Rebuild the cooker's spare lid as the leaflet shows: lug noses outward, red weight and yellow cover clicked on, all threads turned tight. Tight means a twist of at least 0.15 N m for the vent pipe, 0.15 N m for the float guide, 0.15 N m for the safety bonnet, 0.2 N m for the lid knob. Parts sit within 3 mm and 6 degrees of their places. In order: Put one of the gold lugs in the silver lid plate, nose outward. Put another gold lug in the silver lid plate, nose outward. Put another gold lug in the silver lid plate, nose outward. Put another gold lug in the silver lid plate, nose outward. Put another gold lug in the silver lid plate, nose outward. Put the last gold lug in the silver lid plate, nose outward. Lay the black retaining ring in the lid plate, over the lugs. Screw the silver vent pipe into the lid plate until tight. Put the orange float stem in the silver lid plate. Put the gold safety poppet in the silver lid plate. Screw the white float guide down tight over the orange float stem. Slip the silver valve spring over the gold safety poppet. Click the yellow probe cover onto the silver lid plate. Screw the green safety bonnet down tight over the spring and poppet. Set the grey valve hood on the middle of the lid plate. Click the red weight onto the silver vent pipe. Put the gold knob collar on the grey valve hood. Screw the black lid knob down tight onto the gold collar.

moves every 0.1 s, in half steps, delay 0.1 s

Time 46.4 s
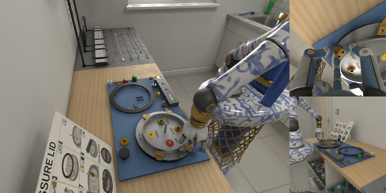C540 R549642347501600500430501572030t500481644i523511646m478510646e609528368

R499506496
R500504500
R500502502i492498498
hold
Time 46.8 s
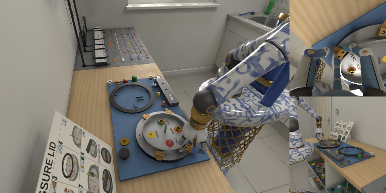C540 R549643347501600500430500572030t500481644i523510645m477510646e609529367

hold
hold
R500504500t500499500i493499498m507499498
R502510500t500494501i498502499m502502499
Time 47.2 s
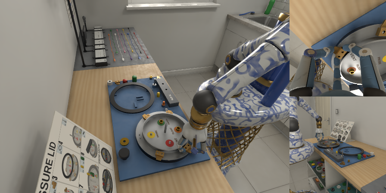C540 R549643347501600500430501572030t500481644i523510646m477510646e609529367

Rt500488502i504505501m496505501
R502502498t500488502i505506501m494506501
R503498496i505506501m494506501
R503498496i503503500m497503500
